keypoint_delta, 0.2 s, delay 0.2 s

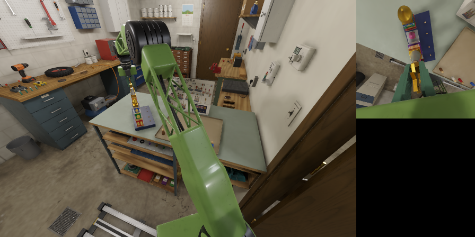R -341 385 877, 0 100 0, 93 0 36, 18. Base. Head -14 38. Camera 691, 0 61 79, 100 0 0

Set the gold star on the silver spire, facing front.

R500512501516500507484500495 B500500500 E500500
